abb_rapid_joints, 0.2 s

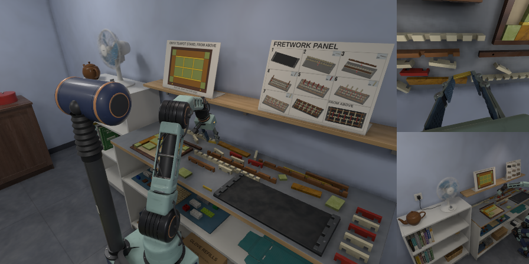R joints -22 24 9 86 -15 45 21, 610 279 67, 45 12 -89, -28 96 -2, 49. Torso joints 118. Base. Camera -286 -521 694, 63 64 -43, 70 -72 -4
MoveAbsJ [-21.6,23.9,9.3,85.7,-15.0,44.6,20.9], vmax, fine, tool0;
g_MoveTo 48.6;
Set_torso [118.3];
Set_base [0.0,0.0,0.0];

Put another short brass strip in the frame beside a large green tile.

MoveAbsJ [-20.9,23.4,14.2,85.6,-12.4,47.3,11.4], vmax, fine, tool0;
g_MoveTo 38.1;
